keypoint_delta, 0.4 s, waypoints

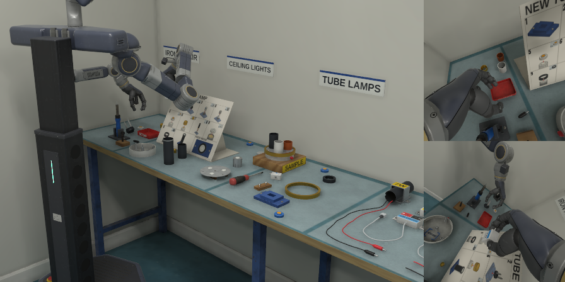R -220 569 2532, 0 100 0, -69 0 72, 22, tips 15 28 124, 24 65 125, 6 65 125, -10 43 56, -22 42 50. L -394 695 2679, 15 94 -31, -64 -15 -75, 43, tips 16 -21 124, 23 -79 125, 6 -80 124, -10 -40 65, -21 -39 59. Base. Camera 858, 0 31 95, 100 0 0

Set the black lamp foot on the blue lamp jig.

R500500500490499511510499490t503527490i497486495m500485494r500500500l500500500 L424540595562476467540490513t500511501i500495500m501496501r501500501l500501500 B500500500
